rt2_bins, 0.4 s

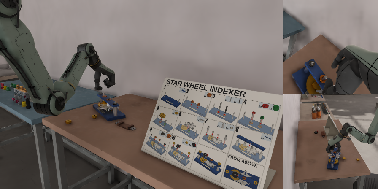R 535 364 125, 0 0 -100, 94 34 1, 22, tips 22 28 129, 23 85 130, 8 53 89, -13 48 79. Base. Camera 107 -821 442, 47 84 -27, 87 -49 -1

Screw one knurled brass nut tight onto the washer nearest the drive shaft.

0 128 128 132 128 128 128 207 128 128 128 128 128 128 128 128 128 128 128 128 128 128 128
